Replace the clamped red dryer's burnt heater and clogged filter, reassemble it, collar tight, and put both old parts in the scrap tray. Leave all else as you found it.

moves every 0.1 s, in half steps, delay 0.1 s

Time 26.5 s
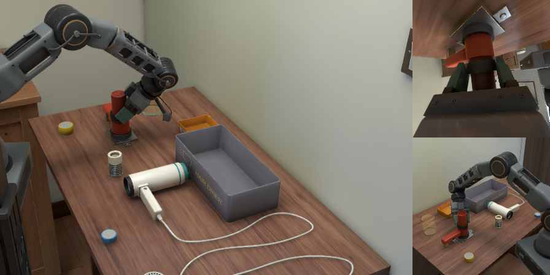C531 R440709633433575501499500400056e416624590

R493500505500410500500
R493500505499410503500
R492502503499412503500
R492500503498412501500
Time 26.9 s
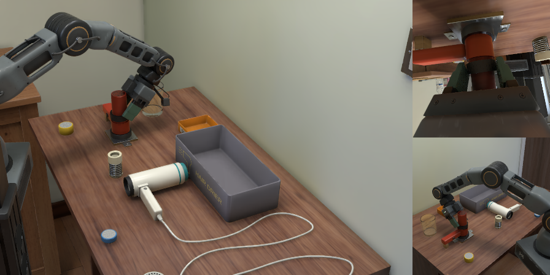C531 R440709634447575460561500420056e413633601

R492500501500412500500
R492500501500410500500
R493500498498410501500
R493500498498410501500
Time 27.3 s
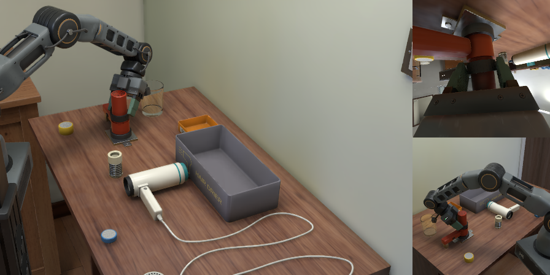C531 R439709635483575436597499474056e404631608

R493500498499412503500
R494500496499412503500
R496498495498412501500
R496498495500412500500
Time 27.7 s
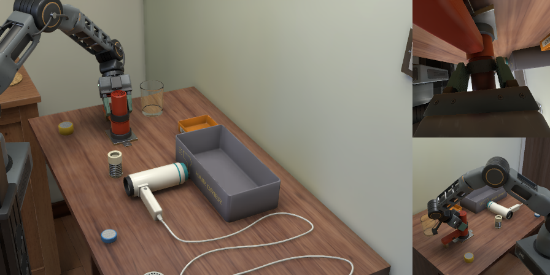C531 R438709635526575439592500539056e393621608

R496498495500412500500
R498498494498412501500
R501496496500412500500
R501494496500412500500
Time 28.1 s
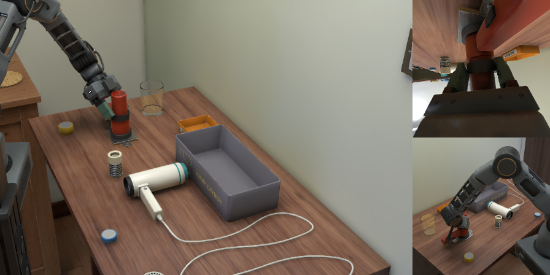C531 R437708634558575467549500587056e385609602

R501494496500414500500
R499496496500434500500
R499498498500456500500
R500500500500478500500
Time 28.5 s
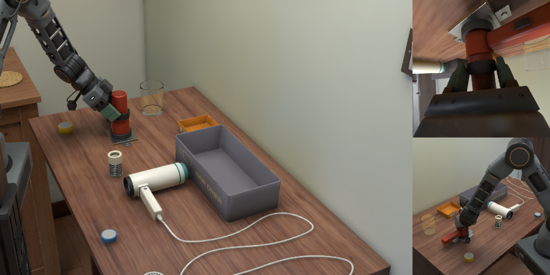C531 R437707633567574503496500600056e381600592

hold
hold
hold
R500506500
R500512500500500500510
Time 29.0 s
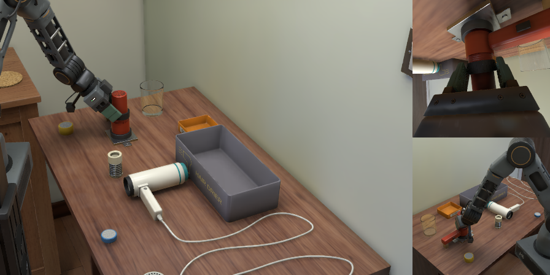C531 R437708633567574507490500600056e382599590

hold
R500504500
hold
R500498500
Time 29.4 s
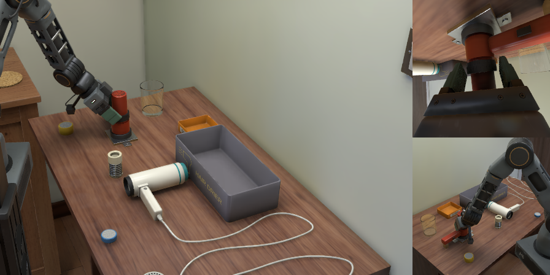C531 R437709633567574507490500599066e382600592

R500486500
R497476499501502502500
R497466499500512511500
R498464501499524522500
